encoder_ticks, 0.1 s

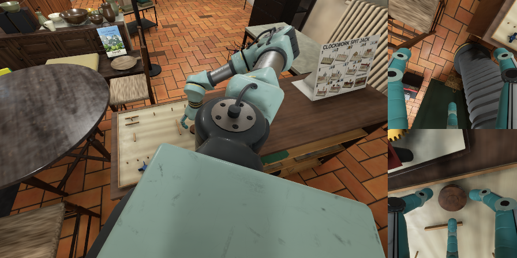R joints 89 105 -126 120 -129 68 98, 196 -526 42, 0 0 -100, 12 99 0, 69, tips 0 -45 147, 35 20 146, -36 21 147. L joints 112 20 -93 91 -107 115 -57, 488 56 375, 0 0 -100, 0 -100 0, 142, tips 0 82 147, 71 -41 147, -71 -41 147. Torso joints 387. Base. Head -71 53. Camera 48 -73 653, 19 -57 -80, -95 -33 0
3062,3248,614,3408,579,2826,3161,69,0,-45,147,35,20,146,-36,21,147,3323,2272,988,3082,825,3358,1402,142,0,82,147,71,-41,147,-71,-41,147,387,0,0,2048,1240,2651

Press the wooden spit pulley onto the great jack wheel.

3031,3219,595,3388,584,2764,3202,54,0,-43,147,34,19,146,-34,20,147,3322,2272,987,3082,825,3358,1402,142,0,82,147,71,-41,147,-71,-41,147,388,0,0,2048,1241,2651
